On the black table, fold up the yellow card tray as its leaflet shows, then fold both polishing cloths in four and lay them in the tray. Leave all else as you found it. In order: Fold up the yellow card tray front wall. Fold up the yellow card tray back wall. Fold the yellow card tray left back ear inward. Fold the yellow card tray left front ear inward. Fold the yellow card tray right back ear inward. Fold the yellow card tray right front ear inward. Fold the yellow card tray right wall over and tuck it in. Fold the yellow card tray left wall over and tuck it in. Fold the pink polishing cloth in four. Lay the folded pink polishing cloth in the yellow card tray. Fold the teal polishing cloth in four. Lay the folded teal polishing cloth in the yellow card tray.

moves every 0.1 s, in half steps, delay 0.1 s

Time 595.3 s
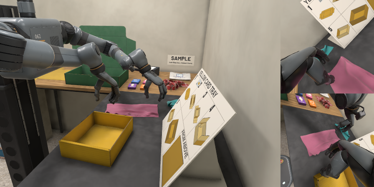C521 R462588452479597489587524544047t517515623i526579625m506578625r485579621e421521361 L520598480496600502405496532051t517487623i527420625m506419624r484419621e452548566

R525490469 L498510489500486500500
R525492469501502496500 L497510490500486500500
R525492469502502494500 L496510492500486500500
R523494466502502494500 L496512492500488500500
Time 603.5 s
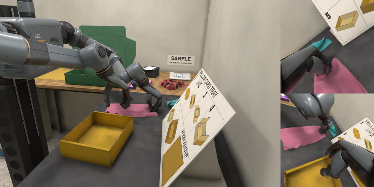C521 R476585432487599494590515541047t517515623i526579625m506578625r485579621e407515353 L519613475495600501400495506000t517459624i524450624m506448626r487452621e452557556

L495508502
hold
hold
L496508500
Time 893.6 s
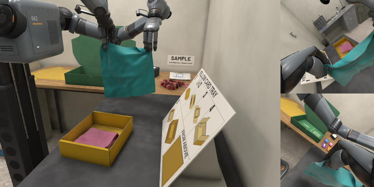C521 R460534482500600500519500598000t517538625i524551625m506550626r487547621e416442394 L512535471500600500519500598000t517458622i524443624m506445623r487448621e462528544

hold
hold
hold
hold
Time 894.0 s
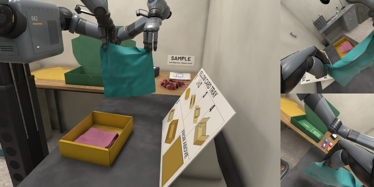C521 R460534482500600500519500598000t517538625i524551625m506550626r487547621e416442394 L512535471500600500519500598000t517458622i524443624m506445623r487448621e462528544

hold
hold
hold
hold
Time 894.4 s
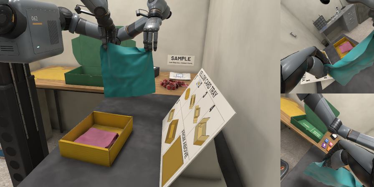C521 R460534482500600500519500598000t517538625i524551625m506550626r487547621e416442394 L512535471500600500519500598000t517458622i524443624m506445623r487448621e462528544

hold
hold
hold
hold
hold
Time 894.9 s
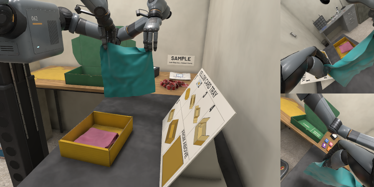C521 R460534482500600500519500598000t517538625i524551625m506550626r487547621e416442394 L512535471500600500519500598000t517458622i524443624m506445623r487448621e462528544

hold
hold
hold
hold
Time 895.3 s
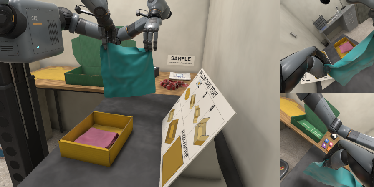C521 R460534482500600500519500598000t517538625i524551625m506550626r487547621e416442394 L512535471500600500519500598000t517458622i524443624m506445623r487448621e462528544

hold
hold
hold
hold
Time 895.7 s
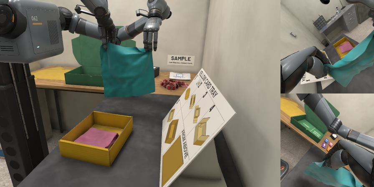C521 R460534482500600500519500598000t517538625i524551625m506550626r487547621e416442394 L512535471500600500519500598000t517458622i524443624m506445623r487448621e462528544

hold
hold
hold
hold
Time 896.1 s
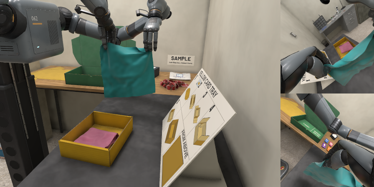C521 R460534482500600500519500598000t517538625i524551625m506550626r487547621e416442394 L512535471500600500519500598000t517458622i524443624m506445623r487448621e462528544

hold
hold
hold
hold
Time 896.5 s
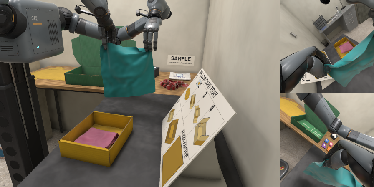C521 R460534482500600500519500598000t517538625i524551625m506550626r487547621e416442394 L512535471500600500519500598000t517458622i524443624m506445623r487448621e462528544

hold
hold
hold
hold
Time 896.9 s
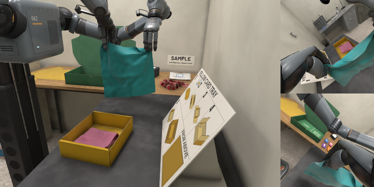C521 R460534482500600500519500598000t517538625i524551625m506550626r487547621e416442394 L512535471500600500519500598000t517458622i524443624m506445623r487448621e462528544

hold
hold
hold
hold
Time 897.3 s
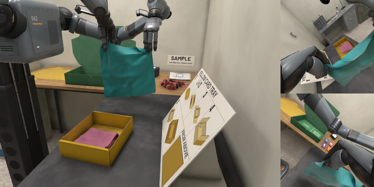C521 R460534482500600500519500598000t517538625i524551625m506550626r487547621e416442394 L512535471500600500519500598000t517458622i524443624m506445623r487448621e462528544

hold
hold
hold
hold
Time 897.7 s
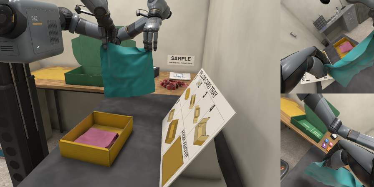C521 R460534482500600500519500598000t517538625i524551625m506550626r487547621e416442394 L512535471500600500519500598000t517458622i524443624m506445623r487448621e462528544

hold
hold
hold
hold
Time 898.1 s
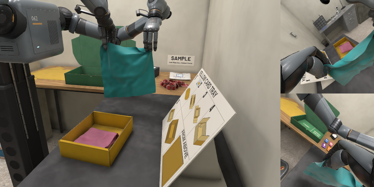C521 R460534482500600500519500598000t517538625i524551625m506550626r487547621e416442394 L512535471500600500519500598000t517458622i524443624m506445623r487448621e462528544

hold
hold
hold
hold
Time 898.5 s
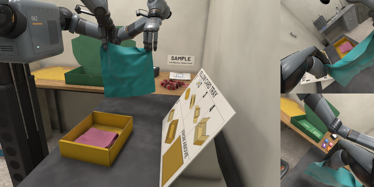C521 R460534482500600500519500598000t517538625i524551625m506550626r487547621e416442394 L512535471500600500519500598000t517458622i524443624m506445623r487448621e462528544

hold
hold
hold
hold
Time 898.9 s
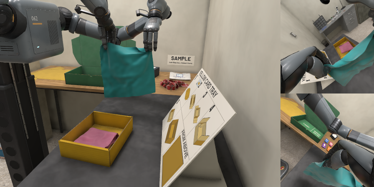C521 R460534482500600500519500598000t517538625i524551625m506550626r487547621e416442394 L512535471500600500519500598000t517458622i524443624m506445623r487448621e462528544

hold
hold
hold
hold
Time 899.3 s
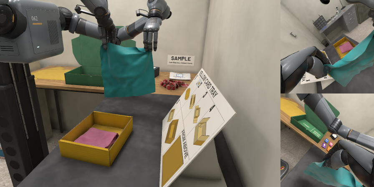C521 R460534482500600500519500598000t517538625i524551625m506550626r487547621e416442394 L512535471500600500519500598000t517458622i524443624m506445623r487448621e462528544

hold
hold
hold
hold
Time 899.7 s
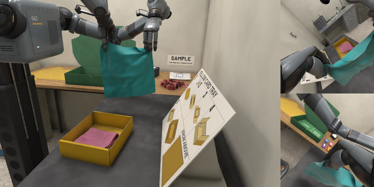C521 R460534482500600500519500598000t517538625i524551625m506550626r487547621e416442394 L512535471500600500519500598000t517458622i524443624m506445623r487448621e462528544

hold
hold
hold
hold
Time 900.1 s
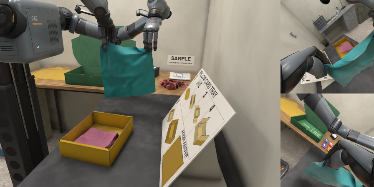C521 R460534482500600500519500598000t517538625i524551625m506550626r487547621e416442394 L512535471500600500519500598000t517458622i524443624m506445623r487448621e462528544

hold
hold
hold
hold
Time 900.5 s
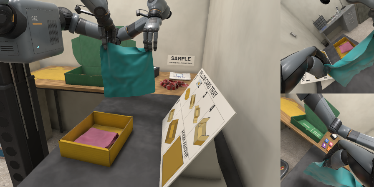C521 R460534482500600500519500598000t517538625i524551625m506550626r487547621e416442394 L512535471500600500519500598000t517458622i524443624m506445623r487448621e462528544

hold
hold
hold
hold
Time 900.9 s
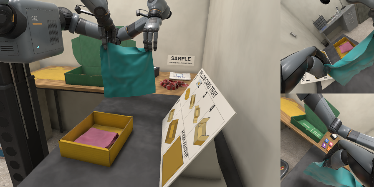C521 R460534482500600500519500598000t517538625i524551625m506550626r487547621e416442394 L512535471500600500519500598000t517458622i524443624m506445623r487448621e462528544

hold
hold
hold
R498508499 L501508498
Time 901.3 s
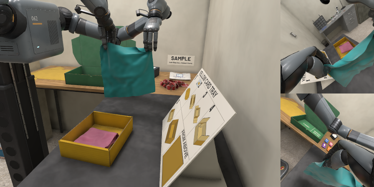C521 R460534482500600500519500598000t517538625i524551625m506550626r487547621e416442394 L512535471500600500519500598000t517458622i524443624m506445623r487448621e462528544

R497518497 L501518498
R497524497 L501526496
R499526497 L500530496
R499528497 L499532497
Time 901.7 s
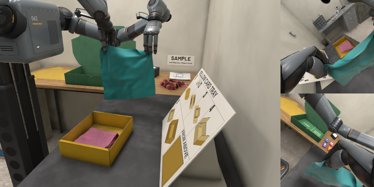C521 R460538481500600500519500598000t517538625i524551625m506550626r487547621e419444393 L512540470500600500519500598000t517458622i524443624m506445623r487448621e461530544

R498530499 L500532500
R500532500 L499536502
R500534500 L500538500
R500536500 L500540500
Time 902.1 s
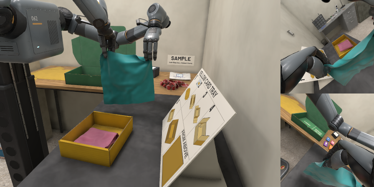C521 R460545481500600500519500598000t517538625i524551625m506550626r487547621e423447393 L512547470500600500519500598000t517458622i524443624m506445623r487448621e460533545

R499536502 L501540503e489522500
R501538509 L502540507e489522502
R503538516 L503540516e488518508
R505538526 L503538525e486516514
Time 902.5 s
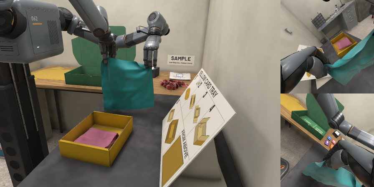C521 R460553483500600500519500598000t517538625i524551625m506550626r487547621e429452395 L512556472500600500519500598000t517458622i524443624m506445623r487448621e457538546

R506534534 L505536532
R507530539 L507530537
R507524539 L507524539
R505520543 L508518541
